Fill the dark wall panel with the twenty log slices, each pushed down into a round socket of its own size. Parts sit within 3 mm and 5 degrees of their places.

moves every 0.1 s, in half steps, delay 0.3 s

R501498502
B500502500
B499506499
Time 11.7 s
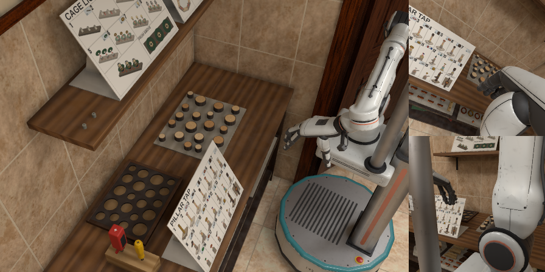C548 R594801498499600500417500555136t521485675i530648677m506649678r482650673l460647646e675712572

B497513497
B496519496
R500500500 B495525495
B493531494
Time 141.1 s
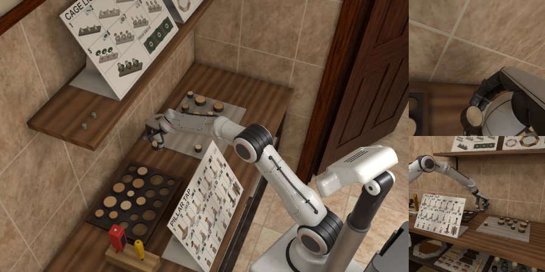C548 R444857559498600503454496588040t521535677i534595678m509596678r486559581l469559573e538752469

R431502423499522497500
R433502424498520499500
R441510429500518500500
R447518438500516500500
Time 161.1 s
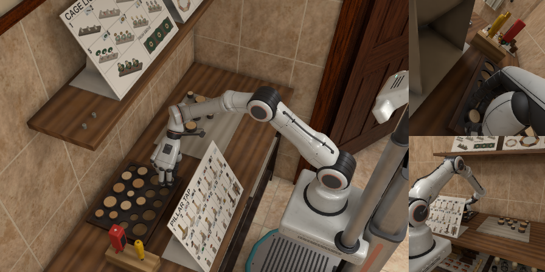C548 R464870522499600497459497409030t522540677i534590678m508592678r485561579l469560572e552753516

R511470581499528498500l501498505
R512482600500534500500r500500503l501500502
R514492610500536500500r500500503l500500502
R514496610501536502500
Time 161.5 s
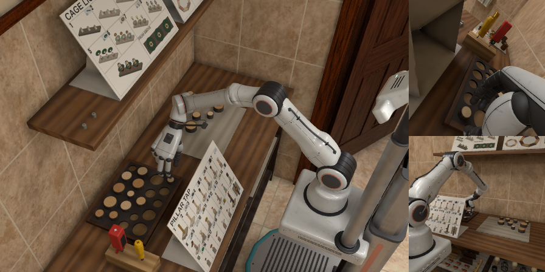C548 R465860530498600497450497414046t521533677i534600678m509601678r486558587l469557579e556748516

R515498612501536502500r500500503l500500502
R514498610501536502500r500500503l501500502
R512500611503536500500r500500503
R512498611503536500500
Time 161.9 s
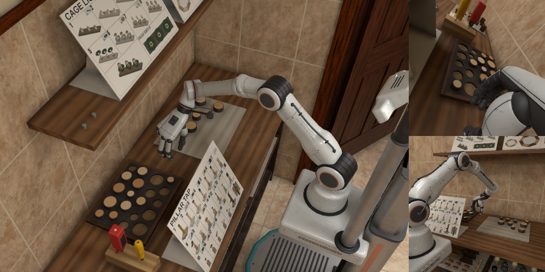C548 R467859554498600497428496430046t521533677i534600678m509601678r486558590l469556582e561748524

R512498611503536500500l501499501
R514498610503536500500
R514500610503536500500
R512500611503536500500
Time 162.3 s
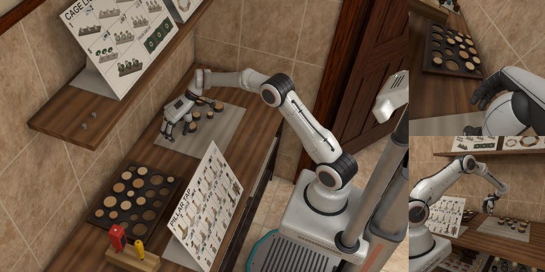C548 R470859581497600497411496456046t521533677i534600678m508601678r486558593l470556584e566754535

R511500610503536500500
R511498610504538502500
R511500610504536502500
R511502610504536499500
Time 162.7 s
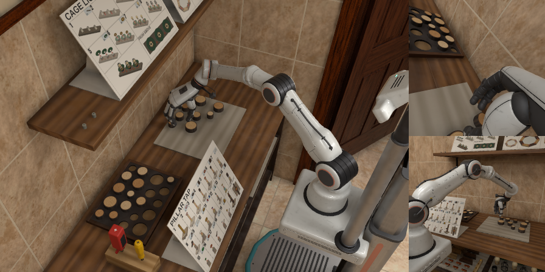C548 R473859606497600497402497482046t521533677i534600678m508601678r486558593l470555584e568761543

R510510598504534499500
R508516585504530502500
R505524560504522502500
R502526538506516501500
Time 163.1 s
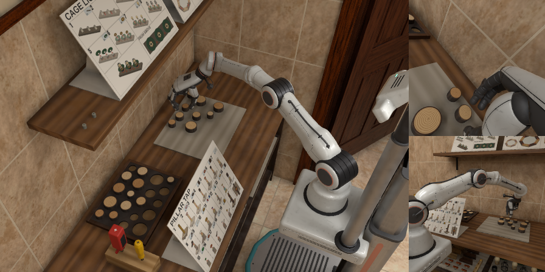C548 R475859626497600498400497505046t521533677i534600678m508601678r486558593l470555584e569770548

R499516516
R500504503503504500500
hold
hold
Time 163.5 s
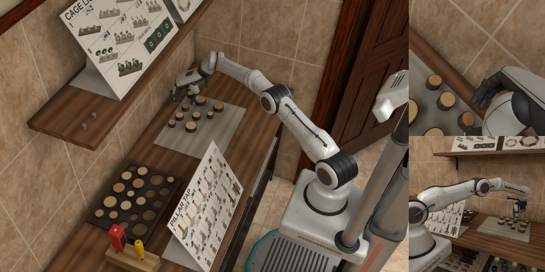C548 R476865638497600500402497521046t521533677i534600678m508601678r486558593l470555584e569782552

hold
hold
R499498496
hold
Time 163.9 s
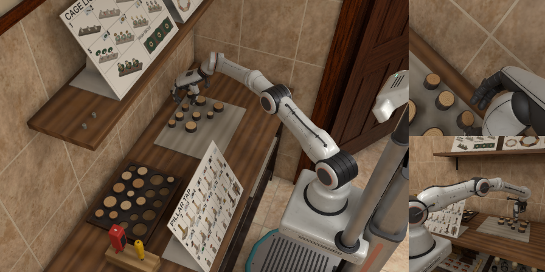C548 R476865638497600500402497522046t521533677i534600678m508601678r486558593l470555584e569782552

R499498496
hold
hold
hold
R502518496t500505500i499494500m500494500
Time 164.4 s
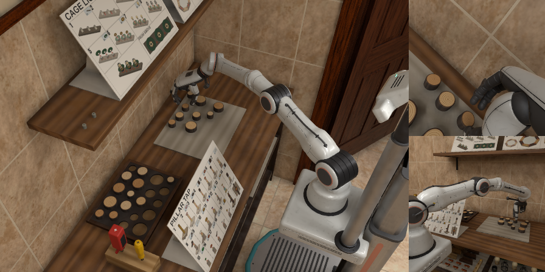C548 R476865638497600500402497521046t521533677i534600678m508601678r486558593l470555584e569781552

R502536496
R502534496t500505500i500494500m500494500
R500514497t500504500i500494500m500494500
Rt500504500i500494500m500494500
Rt500504500i500494500m500494500
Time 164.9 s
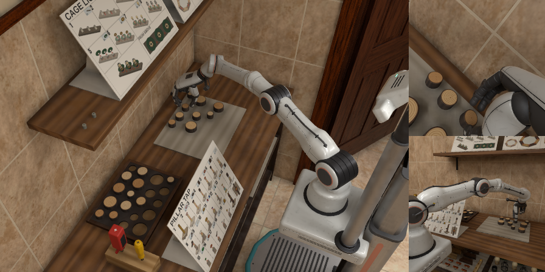C548 R476870638497600500402497521037t521537677i533595678m508595678r486558593l470555584e569784553

Rt500503499i500498499m500499499
Rt501508498i499497498m500498498r500500497l500501497
R500496497t501513496i499495498m500496497r500500496l501500496
R500474497t501513497m500495498r500500496l501501496
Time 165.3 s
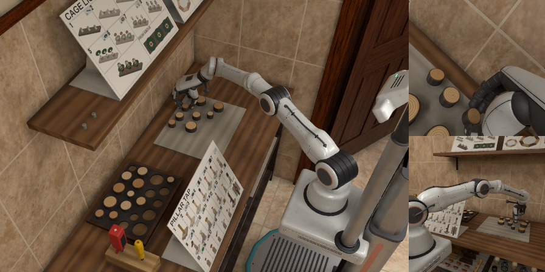C548 R476871638497600500402497521031t521538677i534590679m508591679r486558593l470555584e569784553

R501450494500498500500i499493498m500494498r500500496l501501496
R498440480500492500500r500500496
R494448457500484500500r500501496l500501497
R488462428500478500500r500501496l500501497
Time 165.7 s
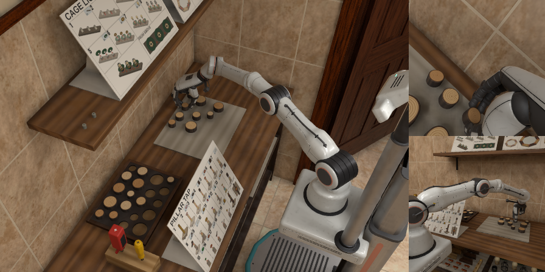C548 R476866637497600500402497521030t522540676i534591678m509591678r486557589l470557580e569781552

R484474404500474500500
R483486392500470500500r500501496l500501497
R483492392499470498500
R483498392497472500500r500501497l500501497
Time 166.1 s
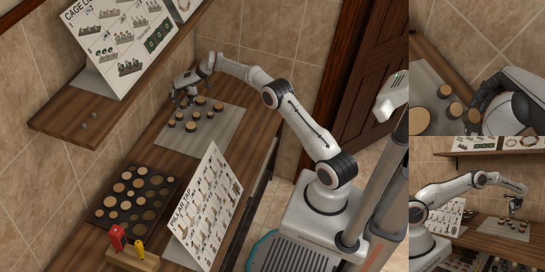C548 R474859627496600501400496509030t521540676i534591678m509591678r486558584l470558576e569771549

R482498391497472500500r499502498
R483498389497472500500
R483498392497472500500
R483498392497470500500
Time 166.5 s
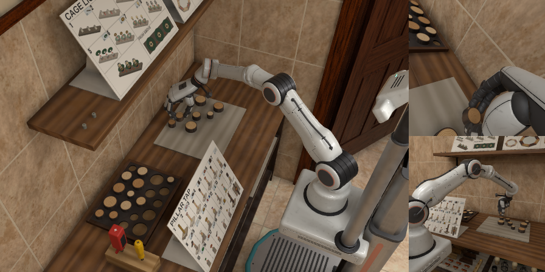C548 R469858600496600501401496484030t521540676i534591678m509591678r486559580l469559573e567756538

R483498392497470500500
R481498393497472500500
R481500393497472500500
R481498393499472498500
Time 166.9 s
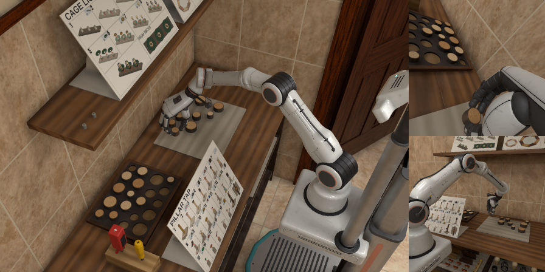C548 R466858580496600500406496466030t521540676i534591678m509591678r485560580l469559572e566751532

R483498392499470498500
R483498392497470500500
R484498394497472500500
R482498395497472500500
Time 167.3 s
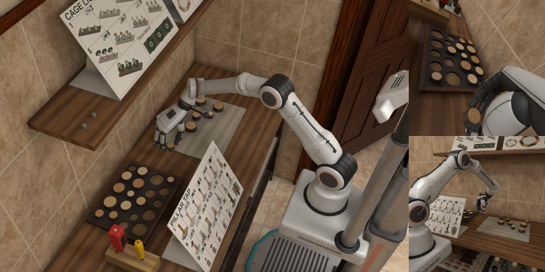C548 R462858557497600499415497447030t521540676i534591678m509591678r485560580l469559572e563747525

R483498392497472500500
R484500394498472501500
R482498395498472501500
R482498395497472500500
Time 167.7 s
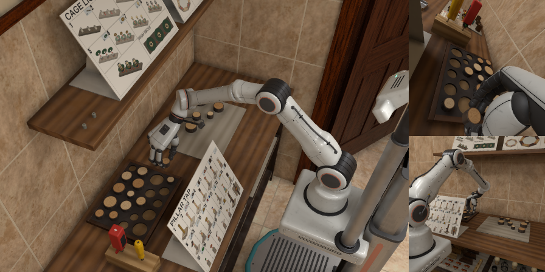C548 R457857534498600498429497430030t521540676i534591678m509591678r485560580l469559572e559745517

R483502397497472500500
R486510407498476501500
R487516419498478501500
R491522443497482500500
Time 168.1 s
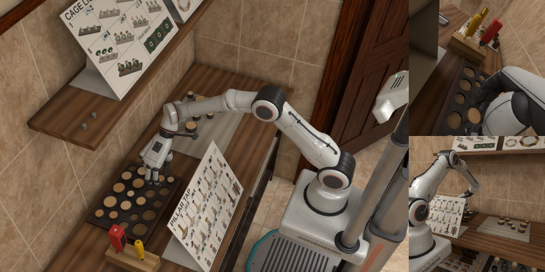C548 R453858510498600497446497416030t521540676i534591678m509591678r485560580l469559572e554746509

R496528466498488501500
R501518487498494501500
hold
hold
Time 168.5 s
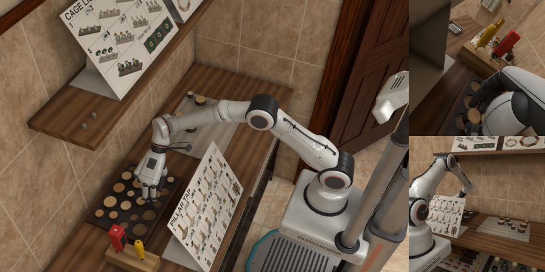C548 R451862495499600497459497409030t521540676i534591678m509591678r485560580l469559572e548750503

hold
hold
R502496503
R503496505
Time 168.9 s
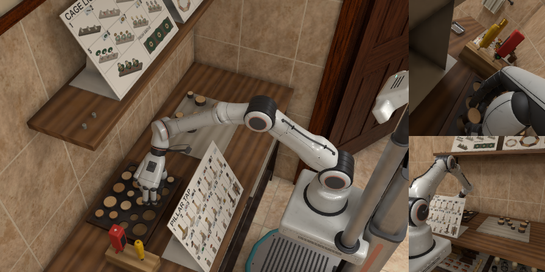C548 R451864494499600497461496408030t521540676i534591678m509591678r485560580l469559572e547752502

hold
hold
hold
R504512502
R504524502
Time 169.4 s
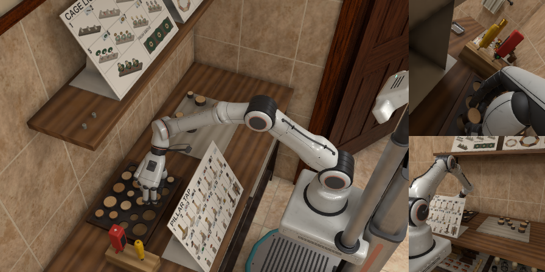C548 R451864494499600496461496408030t521540676i534591678m509591678r485560580l469559572e547751502

R504526502
R501516502
R503512500
R503512500
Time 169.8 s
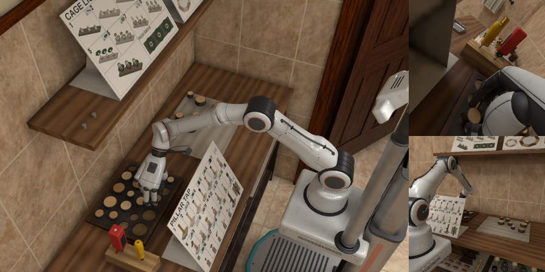C548 R451868495499600497461496408030t521540676i534591678m509591678r485560580l469559572e546753503

R503514500
R501512502
R503506500
R503504500
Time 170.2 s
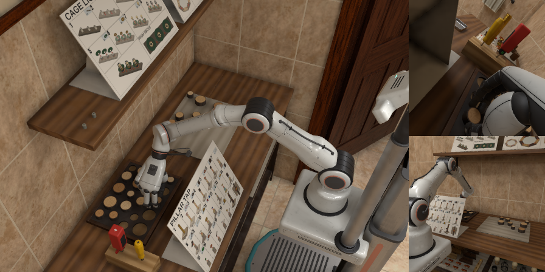C548 R451871495499600496461496408030t521540676i534591678m509591678r485560580l469559572e545755503

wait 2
R503502500t500509498i499496499m500496499r500501499
R503500500t500503500i500499500m500499500
R503498500t500499500i500501500m500501500r500499500
Rt500499500i500501500m500501500r500499500
R503496500t500498500i500502500m500502500
R503492500t500498500i500502500m500502500
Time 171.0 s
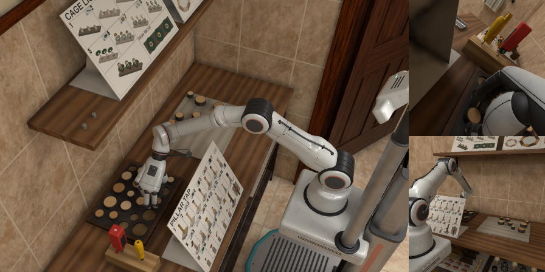C548 R451872495499600497461496408032t521538677i534592678m509592678r486560580l469559572e545755503

R503470500t500494500i500507500m500507500r500500502l500499502
R505450504499502498500t500489500i500512500m500512500r500499502
R509444523499508498500t500489500i500513500m500513500r500498508l501497507
R517456544499514498500t500493500r500498506l501498505
R526468572498520497500l502497505
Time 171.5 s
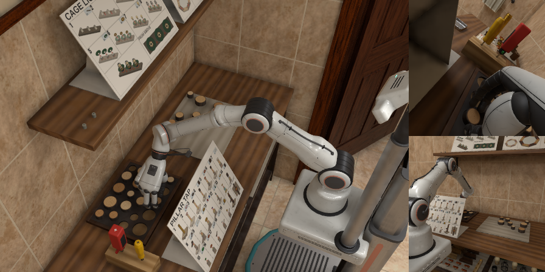C548 R451869495499600496461496408038t521536677i534595678m509595678r486560580l469559573e546754503

R533480592498524497500r500500503l501499506
R537490604498524497500r500500503
R538496603499524496500r500500503
R543500602499526496500r500500503
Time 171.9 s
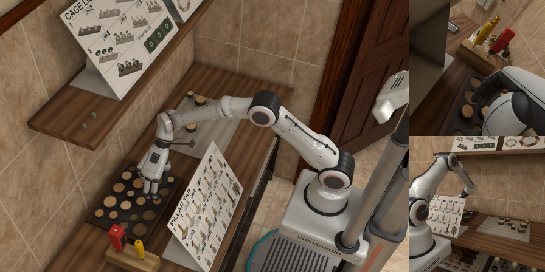C548 R454860504499600496452496413061t521526677i534608678m509608678r486557587l469556579e551748506

R543498599499528498500r500500503l500500501
R543498599499528498500
R542498598500528497500
R545500598499528496500
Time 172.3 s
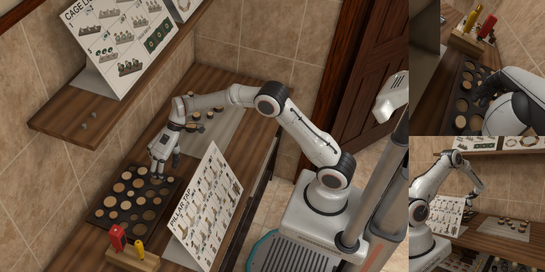C548 R463859529501600494433496425062t521525677i534608678m509608678r486557592l470555584e559744517

R546498597498530497500
R546498597499530498500
R549498597500530497500
R551498596500530497500
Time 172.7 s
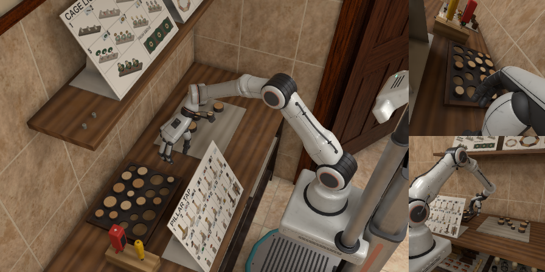C548 R471859548501600492420496440062t521525677i534608678m509608678r486557593l469555585e564744523

R549500597499532498500
R551500596499532498500
R550498595499532498500
R550498595499532498500
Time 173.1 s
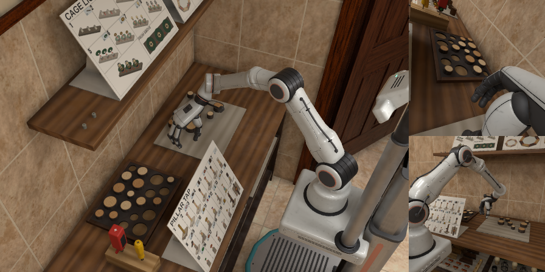C548 R482859569500599490409496460062t521525677i534608678m509608678r486557593l469555585e571743530

R552500595499532498500
R553500592500532500500
R552496595500534500500
R553498592499534498500
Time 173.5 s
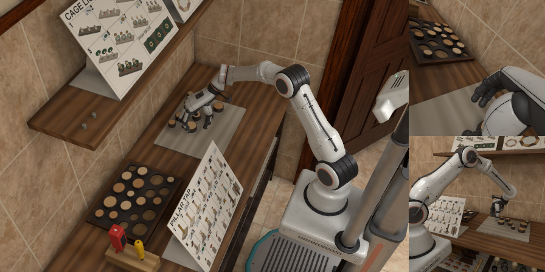C548 R492859590498599487401496484062t521525677i534608678m509608678r486557593l469555585e578745537

R552500595500534500500
R551500594500534500500
R552502591500532500500
R547508584500530500500
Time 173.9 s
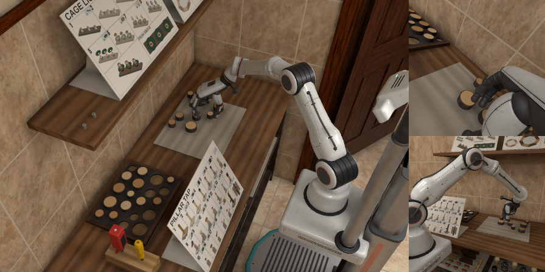C548 R504859611495599486400497509062t521525677i534608678m509608678r486557593l469555585e584747543

R541516572500528500500
R527522549501522502500
R515526528503516500500
R507516510
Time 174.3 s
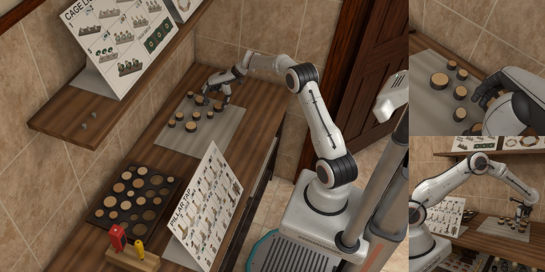C548 R516861633491598485407497536062t521525677i534608678m509608678r486557593l469555585e590754551

hold
hold
hold
R499498498500500500500
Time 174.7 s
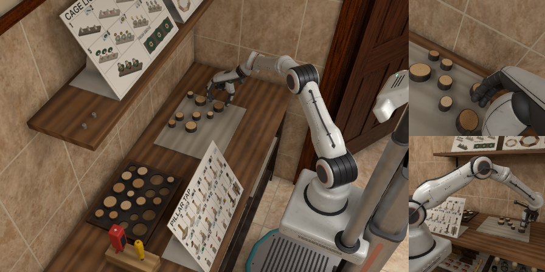C548 R519865639489598485411497545062t521525677i534608678m509608678r486557593l469555585e591756552

hold
R499508496t500505500i500495500m500495500
R498528494
R498534494t500505500i500495500m500495500
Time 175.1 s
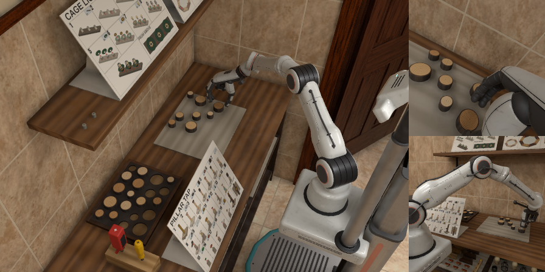C548 R519865639489598486411497545062t521525677i534608678m509608678r486557593l469555585e591756552

R498524497t500504500i500495500m500495500
R500508497t500504500i500495500m500495500
R500502497t500504500i500495500m500495500
Rt500501500i500499500m500499500
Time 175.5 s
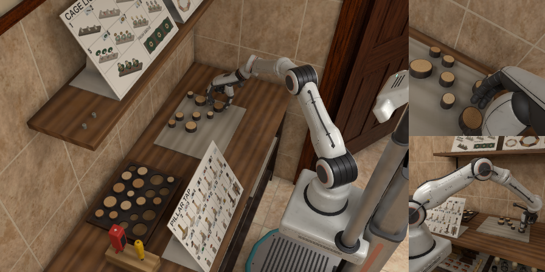C548 R518870639490598486411497545052t521530677i534603678m509603678r486557593l469555585e590758553

Rt500506499i499498499m500498499r500500499l501501499
Rt501511498i499496499m500496498r500500496l501501496
Rt501513497i499495499m500495498
Rm500495498r500500496l501501496
R499498496t501512498i499493499m500493499r500500496l501501496
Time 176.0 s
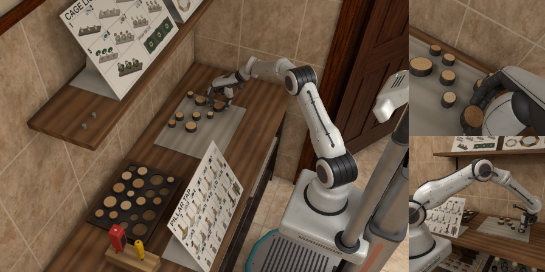C548 R518872639489598486411497545047t521532677i534599678m509599678r486557593l470556584e590759554

Rm500493498r500501496
Rr500501496l500501497
Rm500494498r500501496l500501497
hold
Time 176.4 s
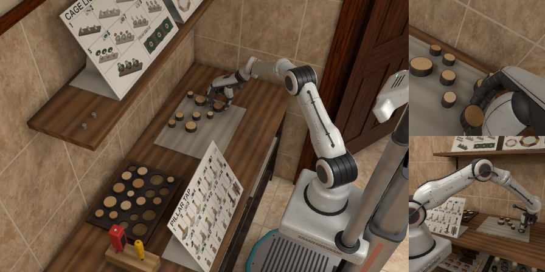C548 R518872638489598486411497545045t521532676i534599678m509599678r486558586l470557578e590759554

R500494497t500513498r499501496l500501497
R502472496
R500448493
R491440480500494500500r500502498l500501498
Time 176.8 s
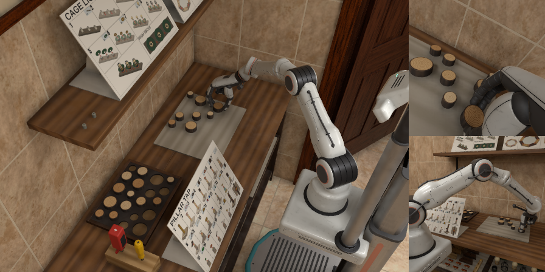C548 R518872638489598486411497545045t521532677i534598678m509599678r486559582l470558575e590759554

R477450457500488500500
R461466434500486500500
R449478414500484500500
R444488403499482498500
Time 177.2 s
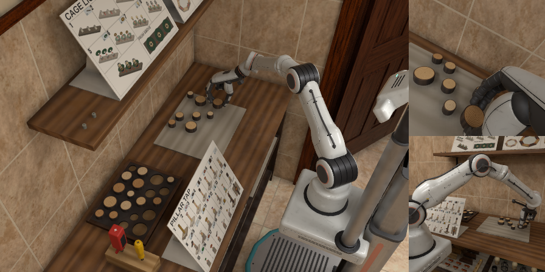C548 R516862636489598486409496542045t521532677i534598678m509599678r486560580l469559573e590754551

R445494402499480498500
R445496402498480501500
R444498400498482501500
R445498402498482501500
